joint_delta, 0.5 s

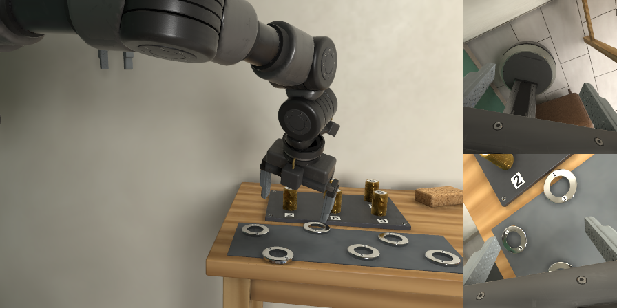R joints 82 78 -95 85 -54 16 87, 510 -552 75, 34 33 -88, 28 -93 -23, 110. L joints 147 -9 -131 99 -30 49 -157, 457 -15 330, 0 0 -100, 0 -100 0, 110. Torso joints 717. Camera -87 -970 319, 70 69 -21, 70 -71 1

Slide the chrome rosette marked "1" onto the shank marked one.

R638433355454515480430500 L499500500501500498501500 T501
